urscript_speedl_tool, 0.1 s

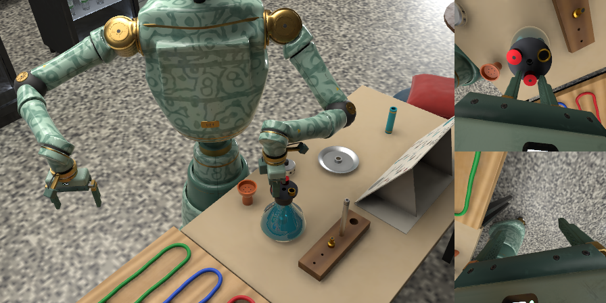R -498 999 919, 0 100 0, -100 0 -2, 110. L 82 1016 964, 1 100 1, 6 1 -100, 34. Base. Camera 1213, -4 67 74, 100 6 0

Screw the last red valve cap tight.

speedl(in_tool([0.000, 0.000, 0.000, 0.00, 0.00, 0.00]), a=5) # right
rq_move(0) # right
speedl(in_tool([0.000, 0.000, 0.000, 0.04, -0.01, -1.73]), a=5) # left
rq_move(176) # left
set_base([0.000, 0.000, 0.00])
